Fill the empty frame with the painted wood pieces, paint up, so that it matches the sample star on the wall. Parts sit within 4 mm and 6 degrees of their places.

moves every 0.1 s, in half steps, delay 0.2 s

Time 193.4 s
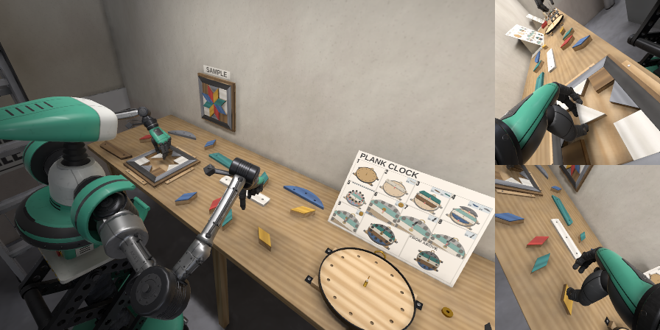C535 R499647414500600500518500598040t515519624i524574626m506574625r490541566l479539560e455636328 L394679531500600500422500562030t515482625i525427626m506448625r490457556l478458551e299639525

hold
L500502500
L499508502499498502500
L498516503
L498520503499498502500
L498524503497496501500
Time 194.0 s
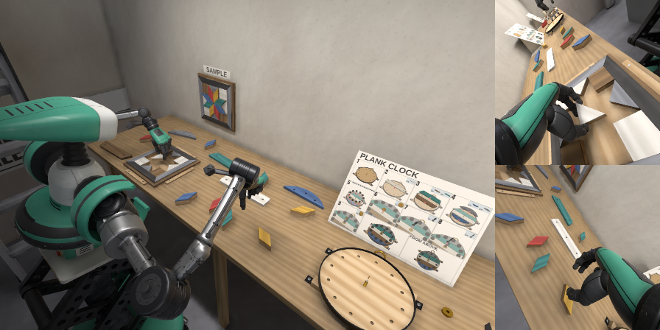C535 R499647414500600500518500598040t515519624i524574626m506574625r490541566l479539560e455636328 L394681531500600500421500562030t515482625i525427626m506448625r490457556l478458551e299639525

L498524503497496501500
L499518502499498502500
L499510502
hold
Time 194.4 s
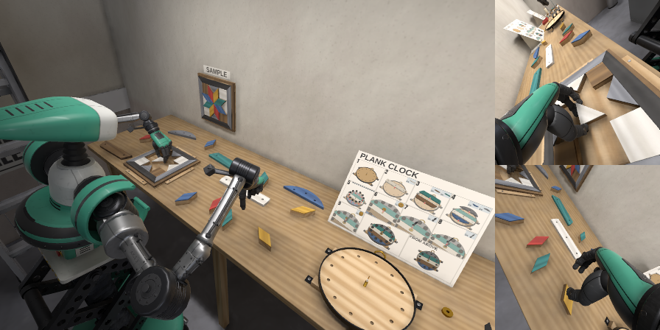C535 R499647414500600500518500598040t515519624i524574626m506574625r490541566l479539560e455636328 L394685532499600498420500560030t515482625i525427626m506448625r490457556l478458551e298641525

L500502500500498500500
hold
hold
Lt501493499i499506499
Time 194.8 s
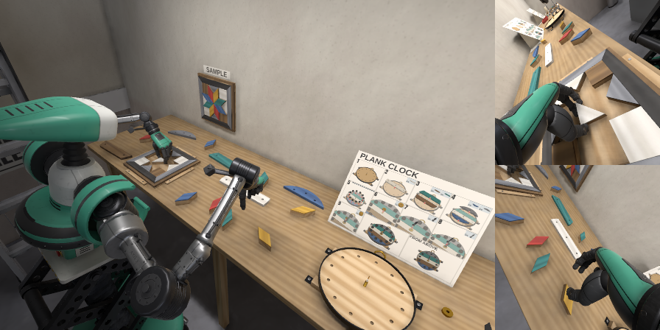C535 R499647414500600500518500598040t515519624i524574626m506574625r490541566l479539560e455636328 L394686532498600498419500559030t515482625i525427626m506448625r490457556l478458551e299641525

Lt500498500i499502500
Lt500501500i500499500m500499500
Lt500501500i500499500m500498500
Lt500502500i500498500m500497500
Lt500502500i500498500m500496500
Lt500505500i500495500m500491501r500501501l500501501
Lt500508500i499490500m500484500r500503503l500500503
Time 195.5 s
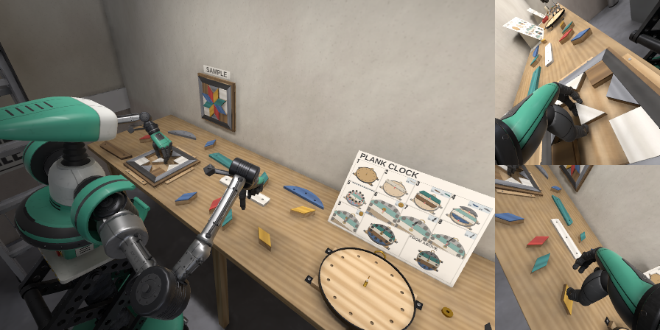C535 R499647414500600500518500598040t515519624i524574626m506574625r490541566l479539560e455636328 L394686532498600498419500559034t515484625i525424626m506446625r490457556l478458551e299641525

Lt500509500i499489500m500475500r500502506l500501504
Lt500504500i499495500m500479500l502503504
Lt500500499i500501499r500500503l501502504
Lt500497500i500503500m500496500r500500502l501501504
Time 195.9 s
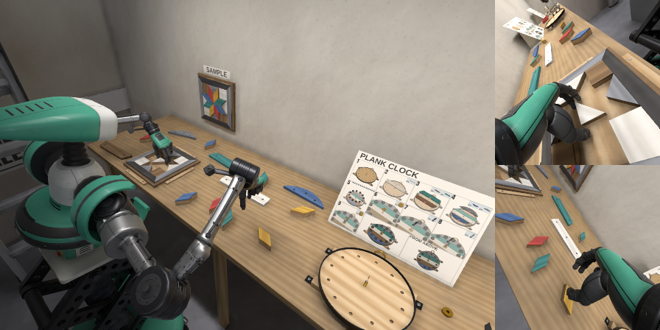C535 R499647414500600500518500598040t515519624i524574626m506574625r490541566l479539560e455636328 L394687532498600498419500559059t515493625i524414626m506424625r490460561l478459554e299641525

Lt500497500i500502500r500500502
Lr500500502
Lr500500502l500500501
Lr500500502
hold
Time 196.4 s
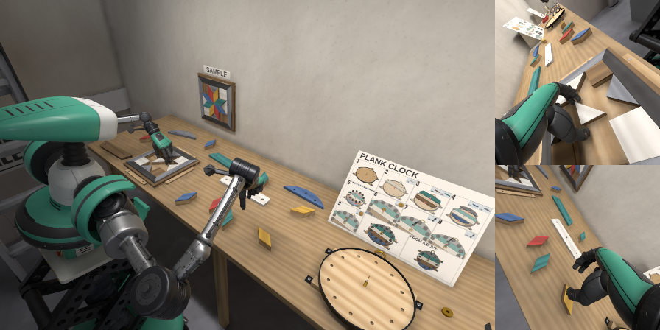C535 R499647414500600500518500598040t515519624i524574626m506574625r490541566l479539560e455636328 L394686532498600498419500559059t515490624i524416626m506417625r490460565l479461559e299641525

hold
L500490500
L500482500i500499500
L498472499501492498500t501495500i500502500m500502500r500500499l500500499
L498468499501480498500t500498500i500501500r500499500l501500500
L496470500500462500500t500498500
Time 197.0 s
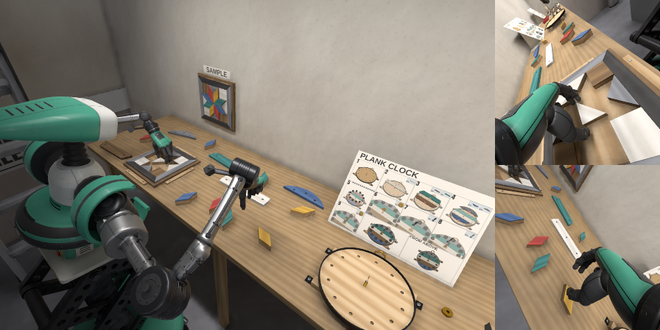C535 R499647414500600500518500598040t515519624i524574626m506574625r490541566l479539560e455636328 L394685532498600498419500559059t515490624i524416626m506417625r490460566l478461560e299641525

L497478498500446500500t500493499i500504499m500504499r500500498l500499499
L497488498500432500500t500499500i500500499m500501500r500501500l500499500e453482478
L494494499500426500500t500496500i500502500m500503500r500501500
L494496499500422500500t500501500i500502500m500501500r500500501l500501501
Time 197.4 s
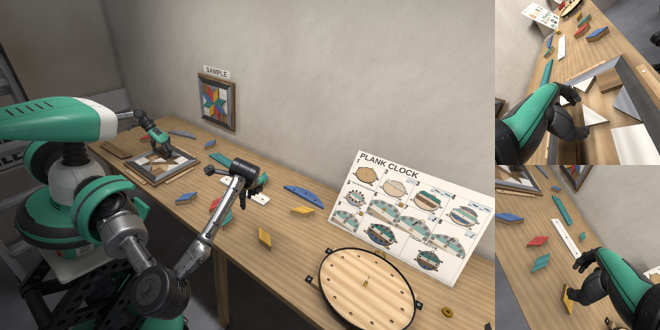C535 R499647414500600500518500598040t515519624i524574626m506574625r490541566l479539560e455636328 L393679532499600499407500537052t515486624i524418625m506419625r490459565l479461559e293638523

L495498497500422500500t500497500l500501500
L497496498500422500500t500501500i500502500m500502500
L497498498500422500500t500498500m500501500
L497500498502420501500t500493499i500503500m500503500r500499498l500499499
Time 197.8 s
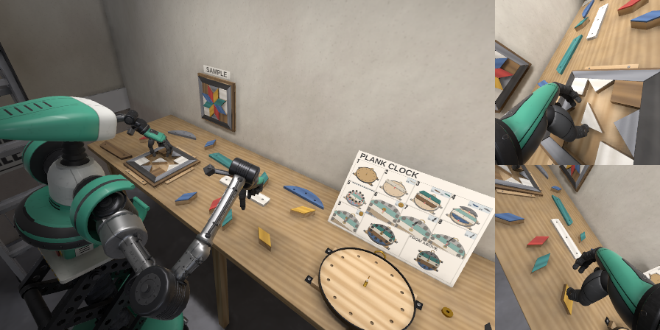C535 R499647414500600500518500598040t515519624i524574626m506574625r490541566l479539560e455636328 L392678531500600499401499483047t515483624i524421625m506421625r490460566l479461560e286636519

L497500498502420501500t500499500i500501500m501500500r500500501l501500500
L497500498502420501500t500502500i500501500r500500501
L497502498499422502500l500500501e556498527
L495502497499422502500
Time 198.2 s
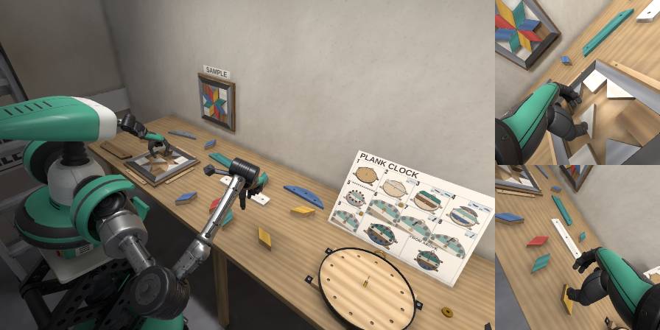C535 R499646414500600500518500598040t515519624i524574626m506574625r490541566l479539560e455636328 L391678531501600499426500433041t515479624i524423625m506424625r490460565l479461559e288636520

L495502497501422503500m499500500
L495502497501428503500
L497502498500436504500
L498502499498452503500e553500514
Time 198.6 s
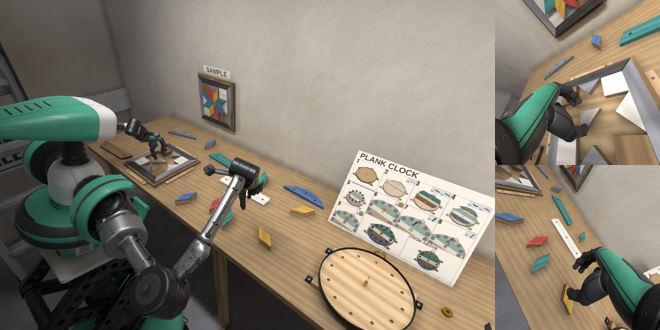C535 R499646414500600500518500598040t515519624i524574626m506574625r490541566l479539560e455635328 L390678531502600500473500404044t515483624i524423625m507423625r490460566l478461560e300636525

L499502497498470503500
L498500499501486503500
hold
hold
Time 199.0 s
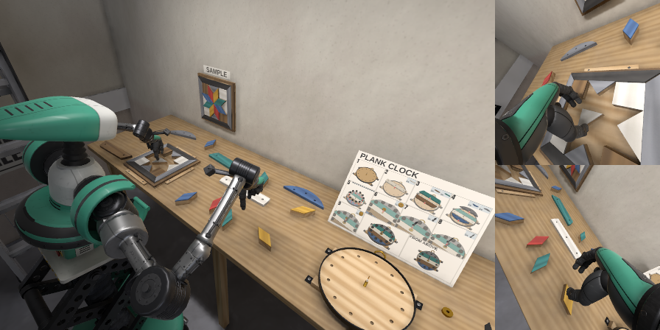C535 R499647414500600500518500598040t515519624i524574626m506574625r490541566l479539560e455636328 L390679530501600500508500400044t515482624i524423625m506423625r490460566l478461560e310637528

hold
hold
L500504500
L501508498
L501516498498498499500
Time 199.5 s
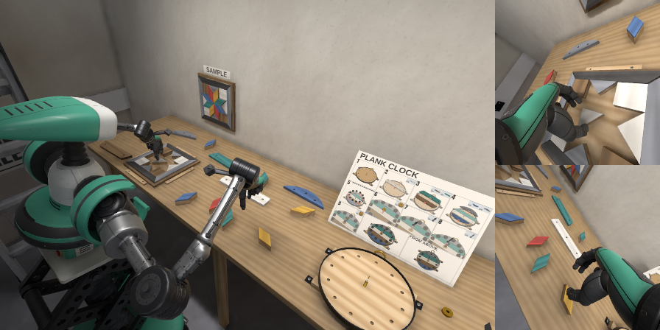C535 R499647414500600500518500598040t515519624i524574626m506574625r490541566l479539560e455636328 L390679530500600501510501401044t515482624i524423625m506423625r490460566l478461560e311637528

L501522498
L500526500
L500526500499500502500t500498500i500502500m500502500
L500520500499498502500t500495500i500504500m500504500
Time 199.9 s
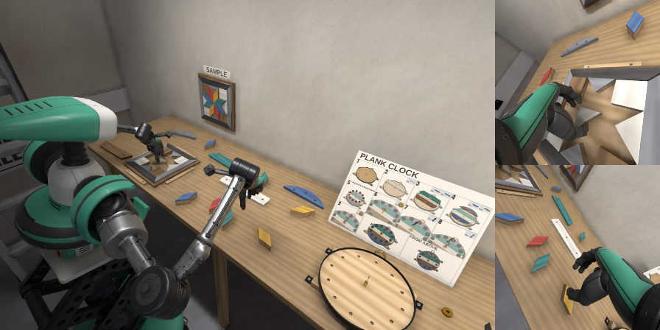C535 R499647414500600500518500598040t515519624i524574626m506574625r490541566l479539560e455636328 L390682530500600500511500401044t515482624i524423625m506423625r490460566l478461560e311638528

L501512498i500504500m500504500
L500504500t500496500i500504500m500504500
Lt500497500i500504500m500504500
Lt500497500i500504500m500504500
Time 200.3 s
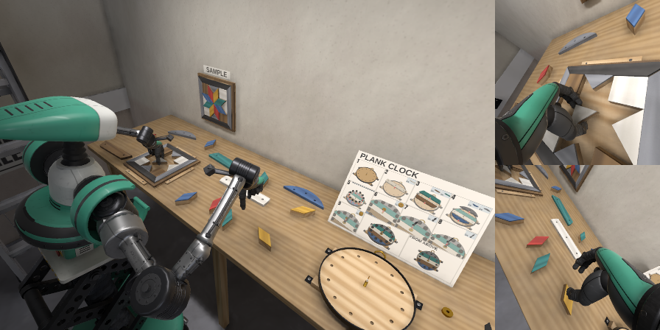C535 R499647414500600500518500598040t515519624i524574626m506574625r490541566l479539560e455636328 L390686530499600499512499401036t515478624i524428625m506427625r490460566l478461560e312640528

Lt500497500i500504500m500504500
Lt500501500i500504500m500504500
Lt500498500i499500500m501500500
Lt500493499i499501500m500501500r500500498l501500498
Lt501488498i499503499m500503499r500500497
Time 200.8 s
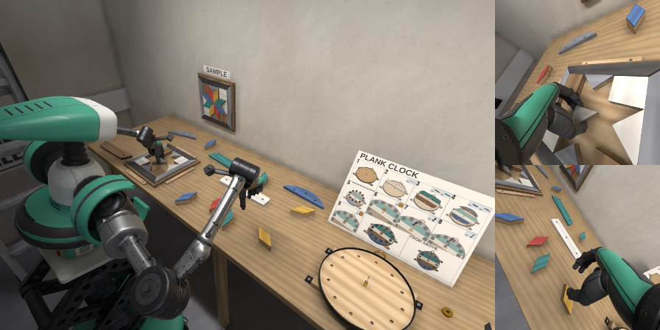C535 R499647414500600500518500598040t515519624i524574626m506574625r490541566l479539560e455636328 L390686530500600499512499401030t515477624i524433625m506432625r490460566l478461560e312640528

Lm500504498r500500497l501500497
L500500500t501489498i500507499m500507498r500500497
L500498500r500500497l501500497
L500490500r500500497
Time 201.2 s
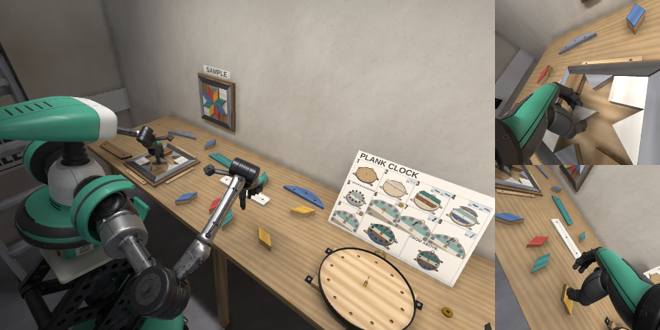C535 R499647414500600500518500598040t515519624i524574626m506574625r490541566l479539560e455636328 L390686530500600499512499401028t515474624i523432625m506431625r490460563l479461557e312640528

L500480500500502500500r500500497l500500498
L498468499500508500500m500505498r500499497l500500498
L497462501500518500500
L496466502501536498500r500499498l500499498
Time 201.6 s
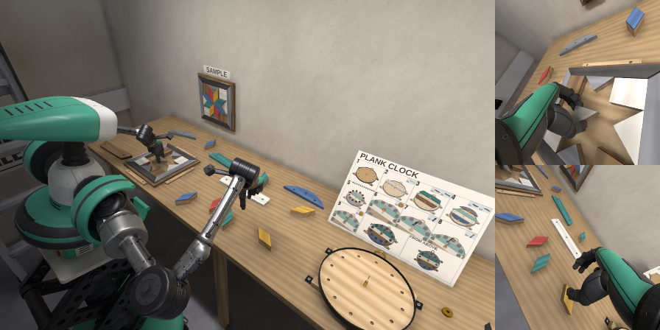C535 R499647414500600500518500598040t515519624i524574626m506574625r490541566l479539560e455636328 L390683530500600499511499401027t515475624i524433626m506432625r490460559l479461554e312640528

L494474506501552498500e438482486
L490486508500566500500e420484477
L489492510500576500500r499499499l500499499
L490496508498582499500
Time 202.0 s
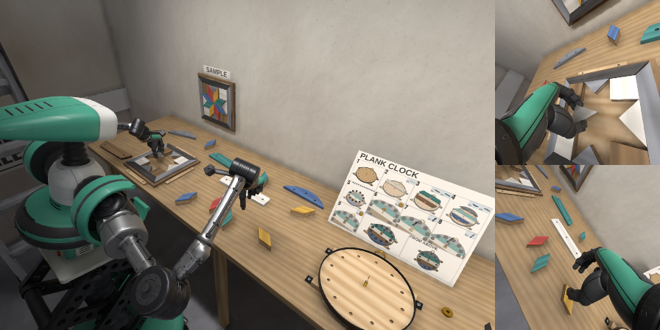C535 R499647414500600500518500598040t515519624i524574626m506574625r490541566l479539560e455636328 L390677531500600500482500402027t515475624i524433626m506432625r491459557l479460552e304636527

L490498508499584497500
L489498510499582497500r500498499
L489500510501582498500
L492500509499582497500
